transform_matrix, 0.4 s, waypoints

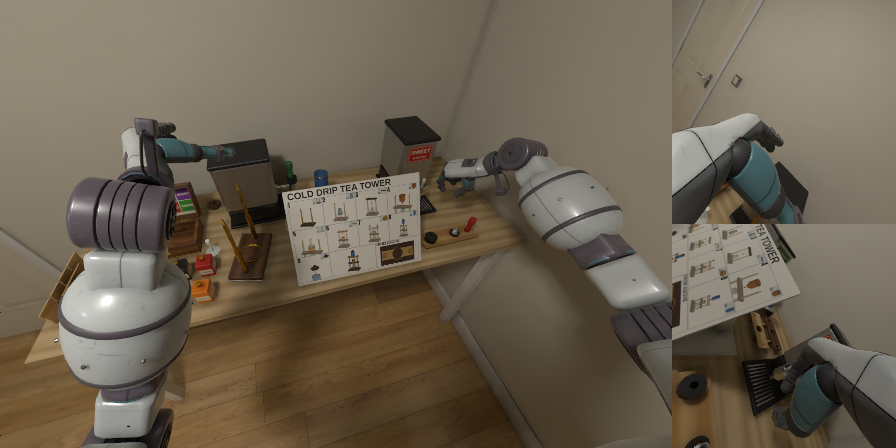R 807 -470 163, 29 -16 -94, 65 76 7, 13, tips 21 34 153, 23 82 155, 9 53 92. L 641 220 470, 85 -40 -34, -46 -88 -11, 119, tips 21 13 152, 30 -130 154, 6 -130 154. Base. Camera 162 -7 719, 68 -7 -73, -10 -100 0
right matrix: -0.706 0.646 0.291 0.807 0.628 0.760 -0.164 -0.470 -0.327 0.067 -0.942 0.163; gripper: 0.013; thumb: 0.021 0.034 0.153; index: 0.023 0.082 0.155; middle: 0.009 0.053 0.092
left matrix: 0.249 -0.462 0.851 0.641 -0.251 -0.880 -0.404 0.220 0.935 -0.113 -0.335 0.470; gripper: 0.119; thumb: 0.021 0.013 0.152; index: 0.030 -0.130 0.154; middle: 0.006 -0.130 0.154
base: 0.000 0.000 0.000

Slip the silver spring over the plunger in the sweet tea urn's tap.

right matrix: -0.718 0.633 0.289 0.741 0.616 0.771 -0.158 -0.508 -0.323 0.064 -0.944 0.076; thumb: 0.022 0.034 0.153; index: 0.024 0.082 0.155; middle: 0.009 0.054 0.093
left matrix: 0.250 -0.461 0.852 0.641 -0.252 -0.880 -0.402 0.219 0.935 -0.114 -0.336 0.470
